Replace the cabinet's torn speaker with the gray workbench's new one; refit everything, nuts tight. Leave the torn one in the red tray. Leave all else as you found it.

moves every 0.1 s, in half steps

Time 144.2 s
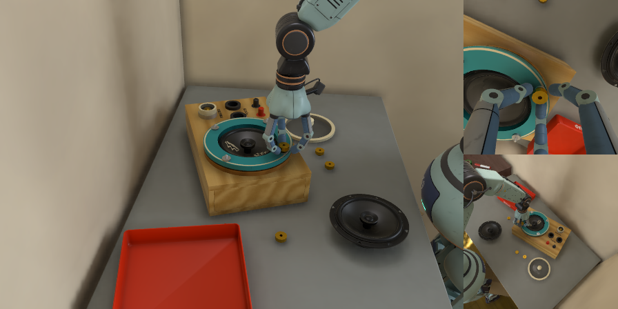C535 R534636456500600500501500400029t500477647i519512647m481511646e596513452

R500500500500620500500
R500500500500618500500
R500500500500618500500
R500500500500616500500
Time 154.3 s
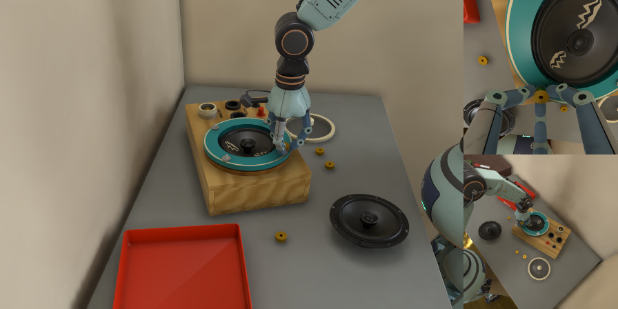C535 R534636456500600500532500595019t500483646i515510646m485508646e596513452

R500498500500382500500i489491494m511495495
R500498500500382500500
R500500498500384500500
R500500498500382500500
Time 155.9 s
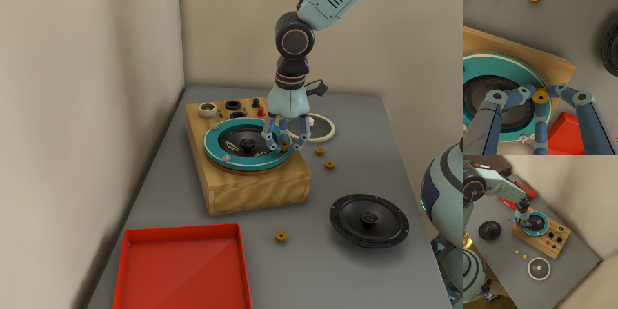C535 R534636456500600500511500401019t500483646i514509646m485509646e596513452

R502498500500384500500
R502500500502384500500
R502498500502384500500i490490493
R502498500500392500500
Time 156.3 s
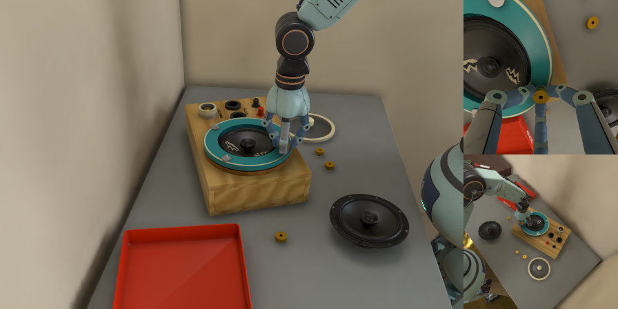C535 R534636456500600500583500445019t500483646i515509646m485509646e596513452

R502500500500430500500
R502498502500476500500
hold
hold
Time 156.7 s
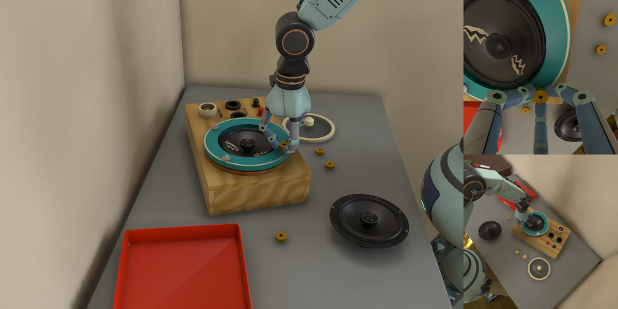C535 R534636456500600500596500474019t500482646i515509646m485509646e596513452

R500498500500504500500t500507497i492493495m509497496
R500498500500516500500t500502499i497498499m503499499
R500498502500548500500t500499500i501500500m499500500
R502500502500580500500t500497500i502502500m497501500
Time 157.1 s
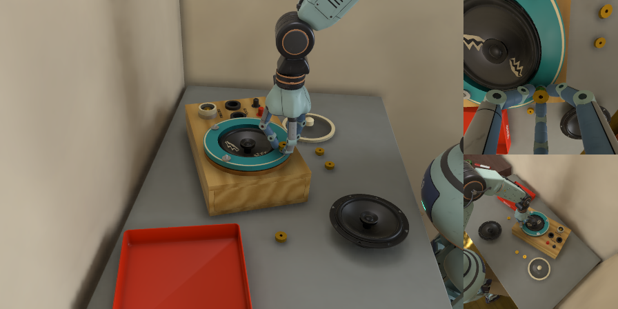C535 R534636456500600500590500457021t500481646i516509646m484509646e596513452

R502500500500592500500t500496500i503502500m497502500
R500500500500596500500
R500500500500598500500i502501500
R500500500500592500500t500499500m499501500
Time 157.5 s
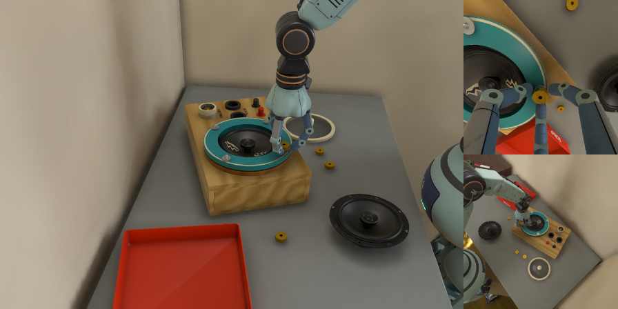C535 R534636456500600500539500408028t500477647i519511646m482511646e596513452

R500500500500554500500i501501500m498500500
R500500500500518500500m498500500
hold
Ri501500500
Rt500505500i496498500m504498500
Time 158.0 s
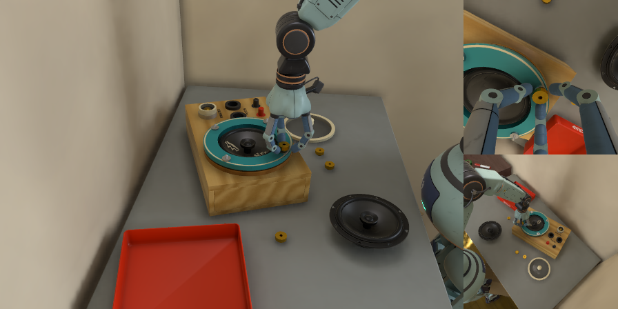C535 R534635456500600500516500401030t500477647i520512646m480511646e596513452

hold
R500500500500496500500t500505500i496498500
R500500500500492500500t500500499i496497500m504498500
R500500500500484500500t500499500i496497500m500501500
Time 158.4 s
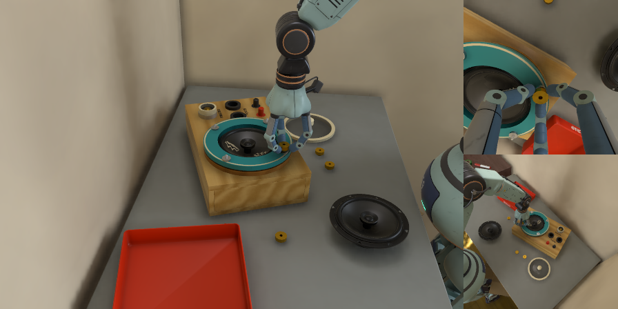C535 R534635456500600500519500402022t500481647i516509647m483510647e596513452

R500500500500454500500i498499500
R500500500500422500500t500505499i496497498m505498498
R500500500500406500500t500509497i492495495m509495496
R500498500500404500500t500511496i489492493m513492494
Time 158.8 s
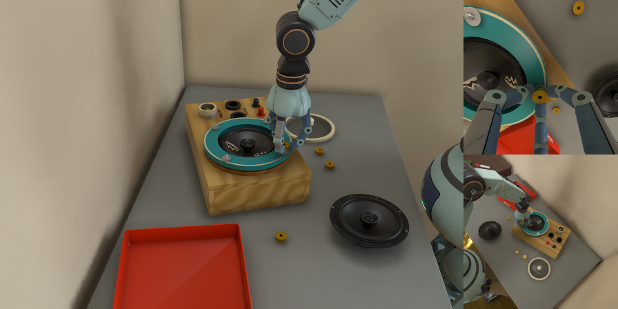C535 R534635456500600500564500423020t500482647i514510647m484509646e596513452

R500496500500406500500m511493494
R500496500500412500500
R500498500500446500500t500510495m510494495
R500500500500480500500
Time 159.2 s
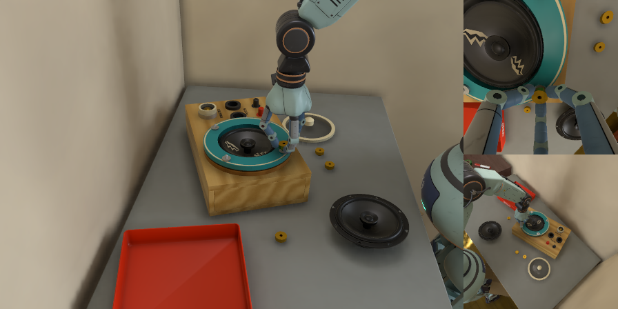C535 R534635456500600500596500472018t500482647i513509646m485509646e597513452

Rt500509496i492493496m508495496
Rt500507497i494494497m506496497
R500498500
R500490500
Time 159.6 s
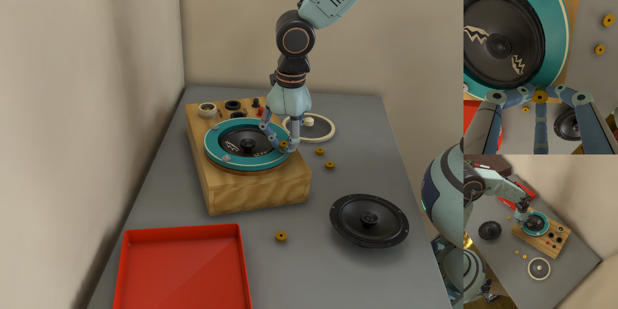C535 R534635456500600500596500474019t500482646i514509646m485509646e597513452

R502480500500506500500
R514474504500528500500
R530474507500552500500
R544480509500568500500
